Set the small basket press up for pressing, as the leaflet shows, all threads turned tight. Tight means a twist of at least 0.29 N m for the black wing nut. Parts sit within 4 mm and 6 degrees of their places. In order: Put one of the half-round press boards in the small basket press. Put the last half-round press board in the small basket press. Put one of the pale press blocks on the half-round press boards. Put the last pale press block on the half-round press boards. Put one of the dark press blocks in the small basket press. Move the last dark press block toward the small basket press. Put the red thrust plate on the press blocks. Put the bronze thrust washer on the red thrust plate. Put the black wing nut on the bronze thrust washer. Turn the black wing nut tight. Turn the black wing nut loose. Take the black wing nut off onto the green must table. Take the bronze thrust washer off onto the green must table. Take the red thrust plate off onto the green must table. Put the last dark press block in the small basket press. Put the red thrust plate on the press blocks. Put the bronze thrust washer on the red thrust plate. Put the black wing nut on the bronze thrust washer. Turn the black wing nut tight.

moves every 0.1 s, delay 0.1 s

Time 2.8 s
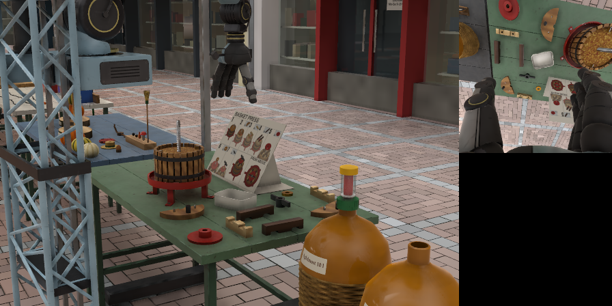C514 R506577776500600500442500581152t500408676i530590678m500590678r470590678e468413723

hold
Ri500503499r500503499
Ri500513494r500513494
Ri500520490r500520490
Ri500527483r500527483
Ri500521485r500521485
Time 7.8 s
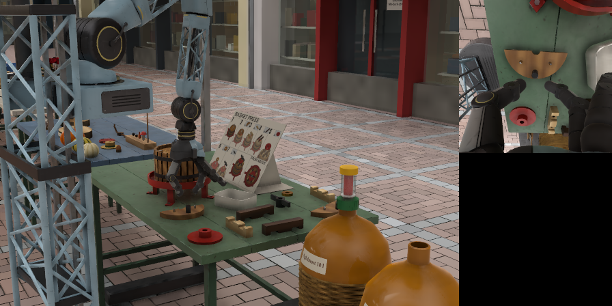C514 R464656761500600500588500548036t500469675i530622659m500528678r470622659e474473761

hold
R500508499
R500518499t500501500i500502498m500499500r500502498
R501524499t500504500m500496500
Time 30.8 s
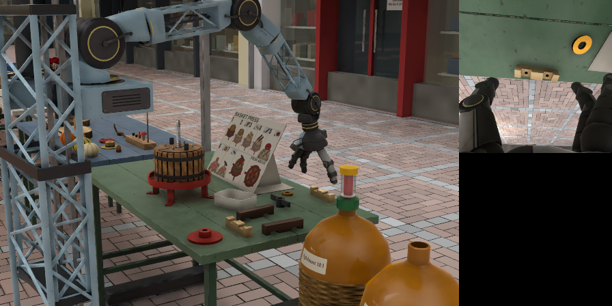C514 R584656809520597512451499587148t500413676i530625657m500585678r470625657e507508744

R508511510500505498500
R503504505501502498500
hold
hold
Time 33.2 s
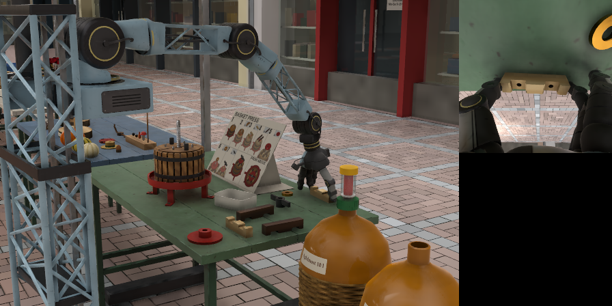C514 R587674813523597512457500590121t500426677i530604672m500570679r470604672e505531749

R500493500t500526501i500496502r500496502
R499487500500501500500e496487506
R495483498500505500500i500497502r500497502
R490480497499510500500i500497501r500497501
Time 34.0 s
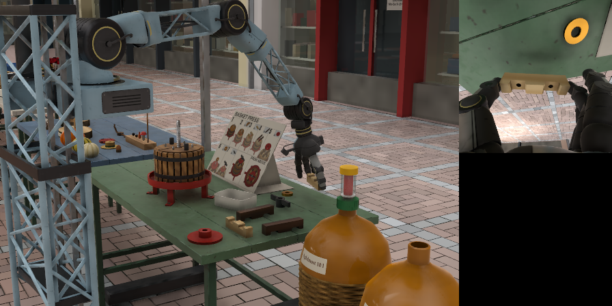C514 R577657810526597504491499600121t500425676i530597675m500570679r470597675e493508760

R461457492499534500500
R459459493499536500500
R458461494498536501500
R456463496498536501500
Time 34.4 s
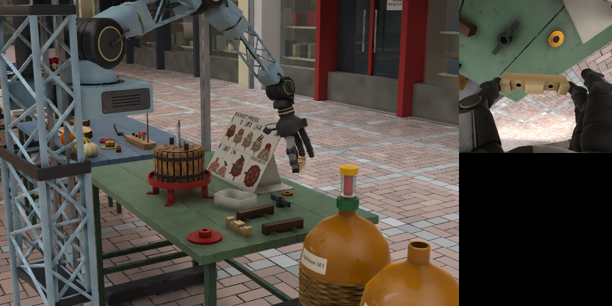C514 R560639806524597491542499591121t500425676i530596676m500570679r470596676e473491770

R453466500498536500500
R450468503499535500500
R447470508499534500500
R447472512499533501500
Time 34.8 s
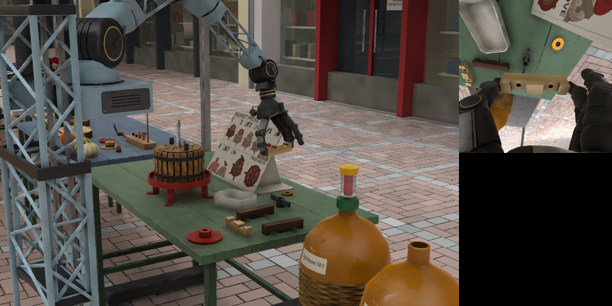C514 R538625807516597480582499557121t500425676i530596676m500570679r470596676e453482777

R447472515499533501500
R447472514499534501500
R446475513499534501500
R445479513499535501500e465492506
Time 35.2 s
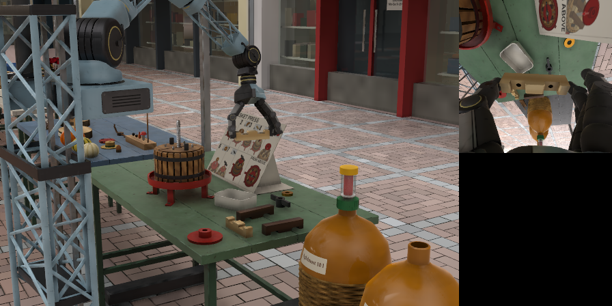C514 R515614812503597475599499510121t500425676i530596676m500570679r470596676e438475779

R445485515499536501500e467494505
R444491516499536500500e470496504
R444499516500535500500e472498503
R444505517500534501500e473501504
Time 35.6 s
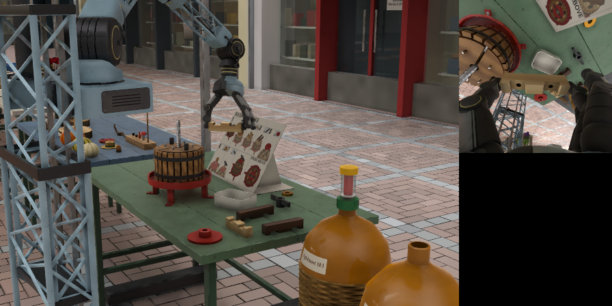C514 R491610819490597477591499458121t500425676i530596676m500570679r470596676e423473781

R445511518500533501500
R449516518500531500500
R456519516500525501500
R465518514500519501500
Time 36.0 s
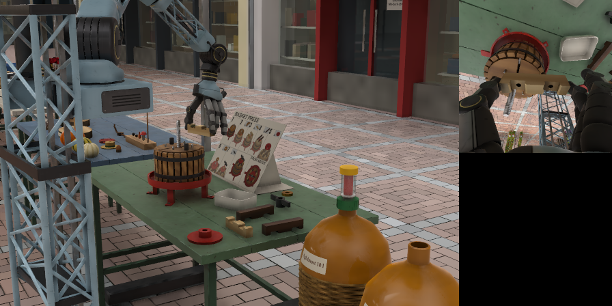C514 R468616827480597483563499422121t500425676i530596676m500570679r470596676e413475783

R476514511501514500500
R484510507501509500500
R492504503
R498501500500501501500
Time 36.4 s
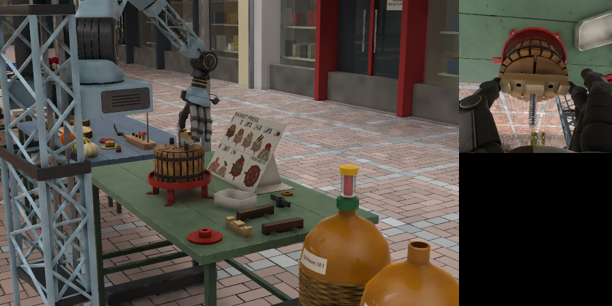C514 R460620830478597487550500414121t500425676i530596676m500570679r470596676e409477784

hold
hold
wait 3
R501500500
hold
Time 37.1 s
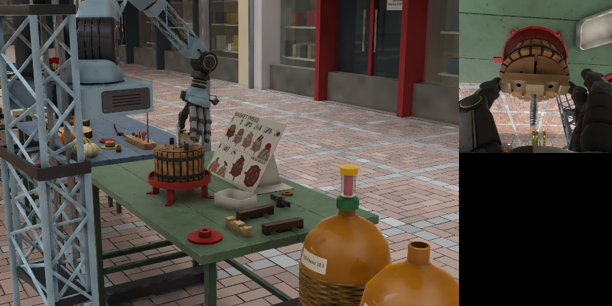C514 R460620830477596487550500414121t500425676i530596676m500570679r470596676e410477784

hold
hold
R500503499500498500500
R499507499500497500500
R499509499500498500500e498507503
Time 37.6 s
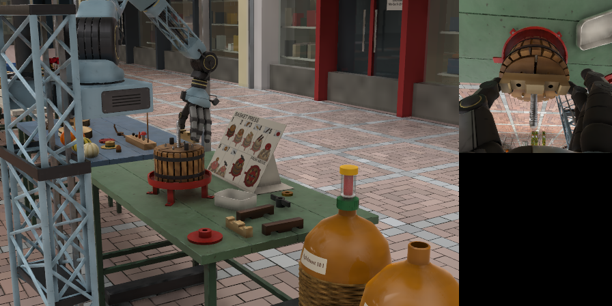C514 R461621830477596487551500414121t500425676i530596676m500570679r470596676e410478784

R500509500e498508503
R500508500
R500507500
R500504499
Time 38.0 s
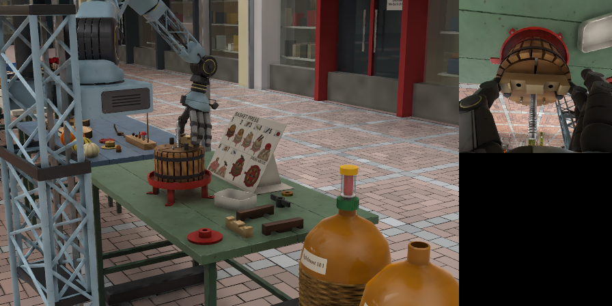C514 R460625830478596486553500415121t500425676i530596676m500570679r470596676e410482785

hold
hold
R500500500t500514502m500479501
Rt500499500m500500501
Rm500501500
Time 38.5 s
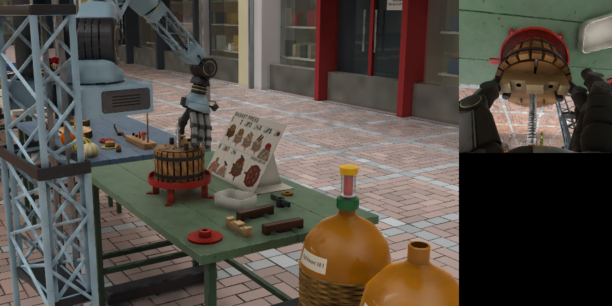C514 R460626830478597486553500415122t500425676i530596676m500570679r470596676e410482785

hold
Rt500499500
Rm500500501
Rt500498501m500501501
hold
Ri500502499m500501500r500502499
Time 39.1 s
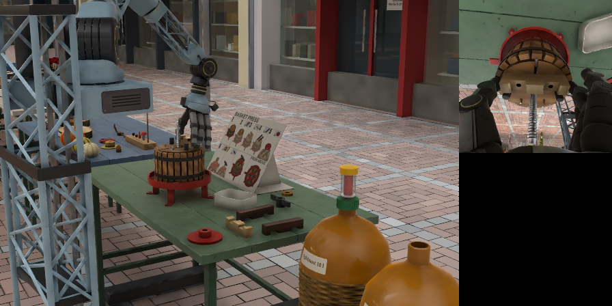C514 R460626830478597486553500415129t500421677i530596676m500574680r470596676e410482785

Rt500499500i500515492m500504499r500515492
Rt500499499i500520489r500520489
R500495500t500499499i500519488m500504499r500519488
R500486500t500498499i500514490r500514490
R502481498i500509492m500502499r500510492
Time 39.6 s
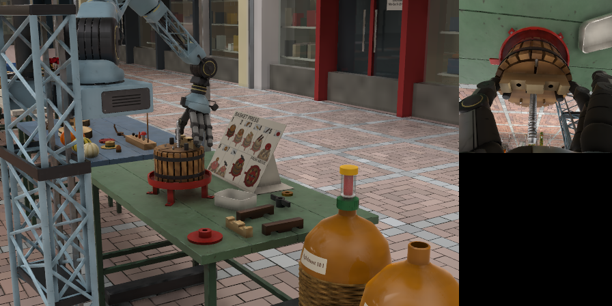C514 R460626830478596486553500415133t500420676i530614666m500577679r470614666e410481785

R505483494i500506494
R511485487500500499500t500495500i500504497m500506500r500503497
R519483477501500498500m500506500
R527481467502500498500r500502498e508477489
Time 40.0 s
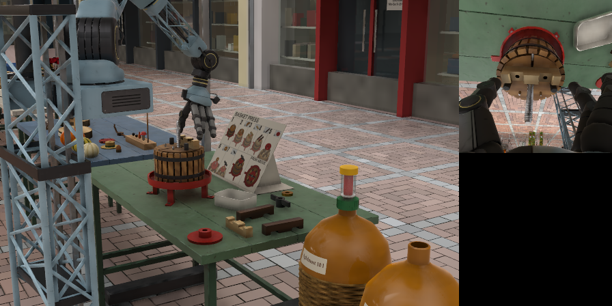C514 R464617826479597487553500415142t500416676i530624657m500582678r470623659e411472781

R533481458502500498500t500498500r500504496e511477488
R535485452501500497500
R534490449501501497500
R533496447501501497500
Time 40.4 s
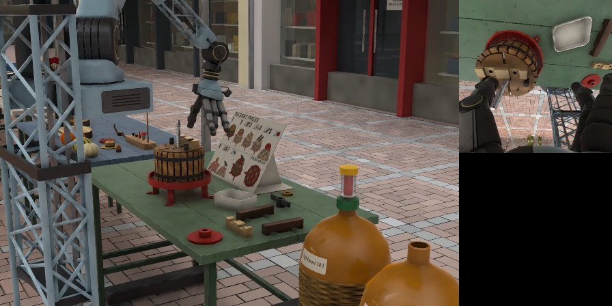C514 R478610807482598490553501415148t500413676i530625657m500585678r470622659e417462775

R532502446501500496500e520487489
R529509446501500496500e522492491
R526515446502501496500e526496493
R523521447502501497500
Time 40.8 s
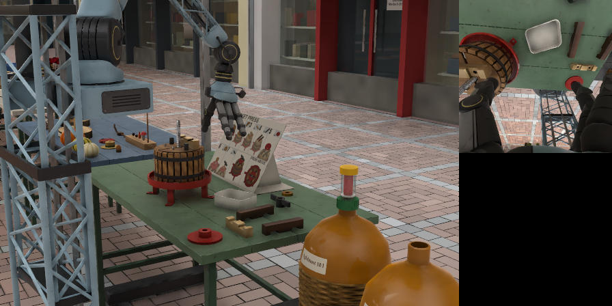C514 R491613784487599493552501414148t500413676i530625657m500585678r470622659e428457771

R520527448501500497500
R516533450501500496500
R513536452501501496500
R511538454501501497500e546515492
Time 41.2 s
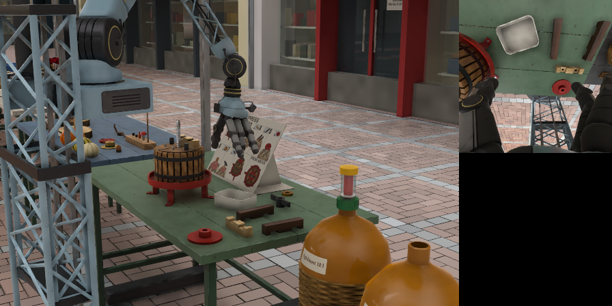C514 R499625762492600496551500414148t500413676i530625657m500585678r470622659e446460767

R509539457502500498500e541523497
R507538459502500498500e543523494
R507535460501500497500e549519485
R509533460501501497500e552518479
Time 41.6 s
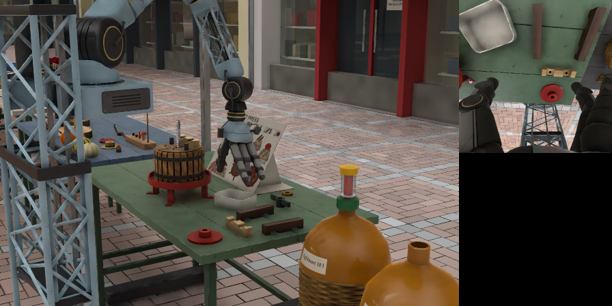C514 R503642744495600498551500414148t500413676i530625657m500585678r470622659e466469764

R509532462502501497500e546523482
R507532464e533531493
R505527472501500498500
R503519481501500498500
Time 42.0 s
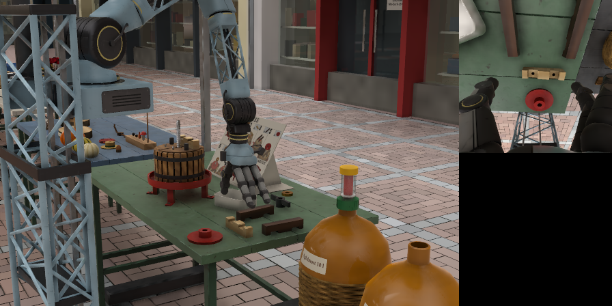C514 R507656727498600499550500414148t500413676i530625657m500585678r470622659e482482760

R501510490
hold
hold
R500500500
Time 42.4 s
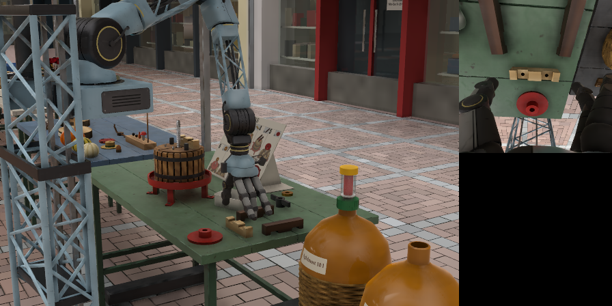C514 R507660724500600500550500414148t500413676i530625657m500585678r470622659e482485761

hold
hold
R500508500
R499517500t500503500m500498500r500503497
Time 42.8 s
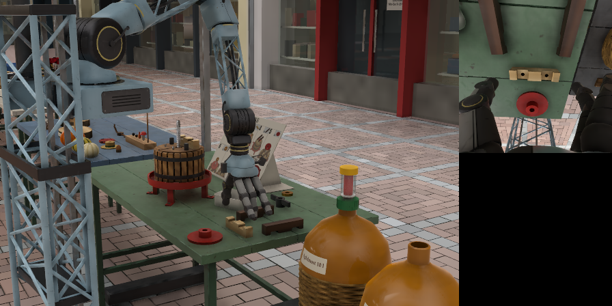C514 R507662724500600500550500414148t500413676i530625657m500585678r470622659e482487762

R499523500t500506500m500495500
R500524500m500495500
R500522500t500504500m500496500r500503497
R500517500t500500501m500497501
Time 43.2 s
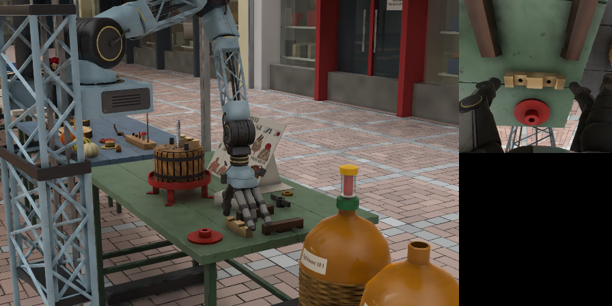C514 R507671724500600500550500414137t500418676i530625657m500579678r470621660e483495764

R500509500t500509503i500497503m500483503r500501499
Rt500501500i500500499m500499500r500504496
Rt500505501i500499500m500494501r500503497
Rt500513501i500496503m500481501r500501499
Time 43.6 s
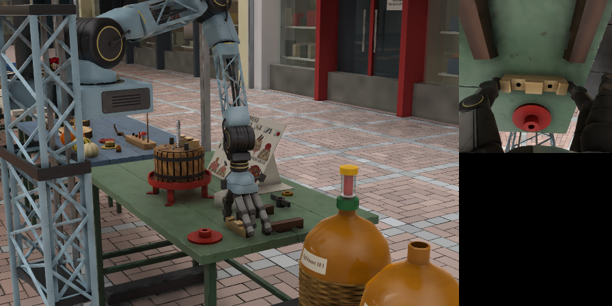C514 R507674724500600500550500414127t500422677i530623659m500572680r470620661e484500765

R500500500t500525502i500493505m500462500r500497502
Rt500527502i500492506m500460499r500494504
Rt500528501i500492506m500458498r500494504
Ri500492505r500497502
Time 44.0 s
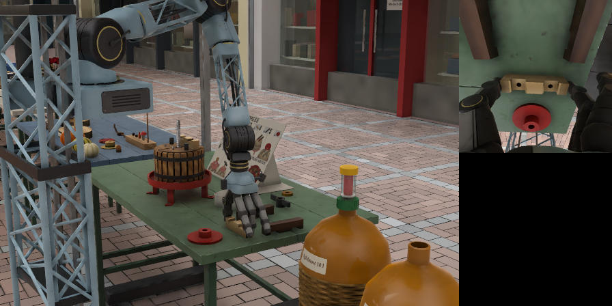C514 R507674724500600500550500414121t500425677i530615664m500570680r470609670e484500766

Ri500492505
Ri500492505m500458497r500502499
R500498500
R499489500i500494504
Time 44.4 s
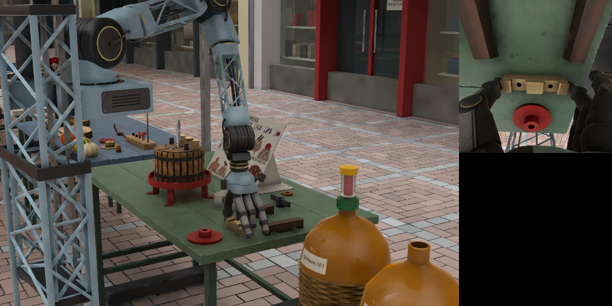C514 R507674724500600500550500414121t500426677i530606670m500570679r470606671e484500766

R498477502i500494504r500501499
R493464510i500493504
R486456518t500526501i500492504
R479453527r500497502
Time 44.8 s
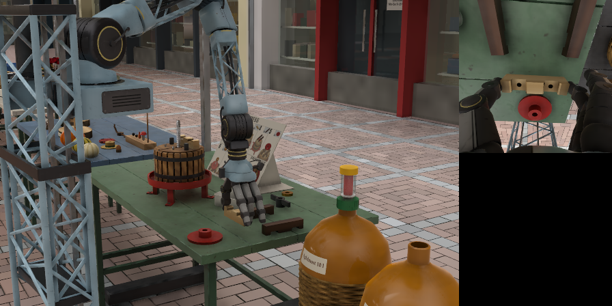C514 R505662727500600500550500413121t500426677i530599674m500570679r470607670e481490764

R474455533
R471458536
R470461537
R473467534r500501499
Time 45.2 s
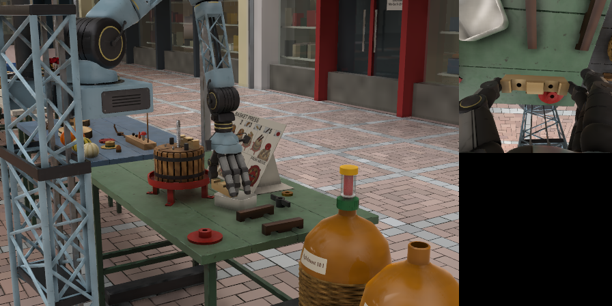C514 R492641743500600500550500414121t500426677i530595676m500570679r470605672e467460757

R476473531
R476476530r500500499e464478504
R474476532r500497501e457481507
R474475534m500458498r500495502e454482506
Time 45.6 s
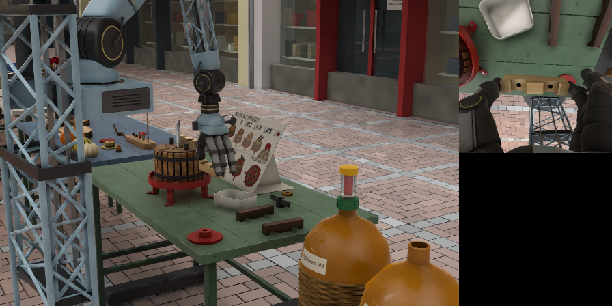C514 R481630757500600500550500414121t500425676i530595676m500570679r470604672e453449756

R472475537r500494503e451483505
R469475540r500493503e451484503
R467476544e455486500
R466478546e461488499
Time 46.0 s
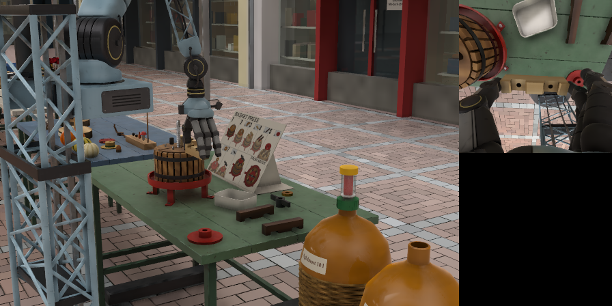C514 R468619774500600500550500414121t500425676i530595676m500570679r470596675e432442757

R466482549e467492500
R467486551e466499504
R468492552e463507510
R469498554e464514515
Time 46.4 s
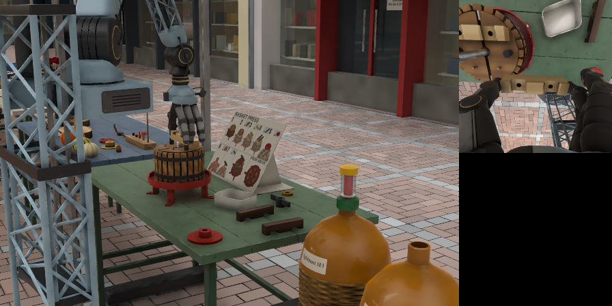C514 R455613793500600500550500414121t500425676i530595676m500570679r470595676e420440758

R474506552e472520519
R479515547e480525522
R486518537e488524520
R491516525501500499500e495519515
